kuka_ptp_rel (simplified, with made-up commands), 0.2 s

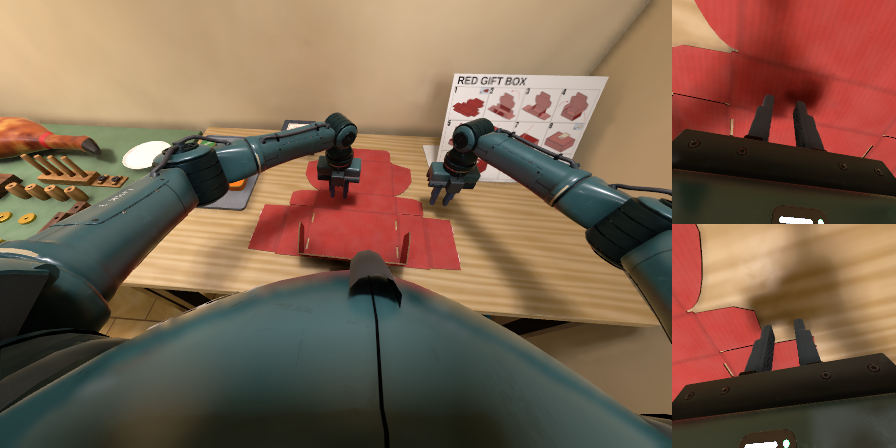R joints 67 31 -74 65 69 -85 32, 568 -236 42, 0 -3 -100, 1 -100 3, 26. L joints 70 10 -82 59 69 -82 49, 563 57 40, 5 0 -100, 2 -100 0, 26. Torso joints 396. Base. Head 7 55. Camera 102 9 533, 58 7 -81, 12 -99 0

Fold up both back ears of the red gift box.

R: PTP_REL {A1 -1.38, A2 -1.07, A3 -0.24, A4 -2.25, A5 -0.77, A6 1.91, A7 -0.89}
L: PTP_REL {A1 -1.49, A2 -0.82, A3 -0.34, A4 -2.22, A5 -0.84, A6 1.82, A7 -1.23}
